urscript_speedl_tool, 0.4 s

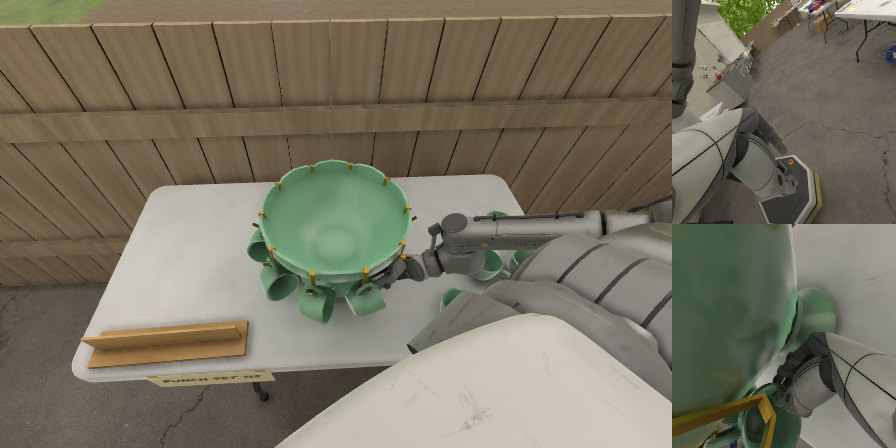R 65 629 334, -81 7 -59, -41 65 64, 8, tips 16 36 134, 25 59 135, 8 61 135, -12 47 61. L -500 374 81, 0 100 0, -28 0 96, 21, tips 14 -25 134, 16 -76 135, 7 -47 80, -11 -43 71. Base. Head -38 50. Camera 726, 0 77 64, 100 0 0

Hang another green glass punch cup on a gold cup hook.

speedl(in_tool([-0.002, 0.000, -0.022, 0.00, 0.00, 0.00]), a=5) # right
rq_move(175) # right
set_thumb([-0.003, -0.018, 0.000]) # right
set_index([0.000, 0.022, 0.000]) # right
set_middle([-0.002, 0.017, 0.000]) # right
set_ring([0.001, -0.006, 0.018]) # right
speedl(in_tool([0.000, 0.000, 0.000, 0.00, 0.00, 0.00]), a=5) # left
rq_move(205) # left
set_thumb([0.000, 0.000, 0.000]) # left
set_index([0.000, 0.000, 0.000]) # left
set_middle([0.000, 0.000, 0.000]) # left
set_ring([0.000, 0.000, 0.000]) # left
set_base([0.000, 0.000, 0.000])
set_head([0.00, 0.00])
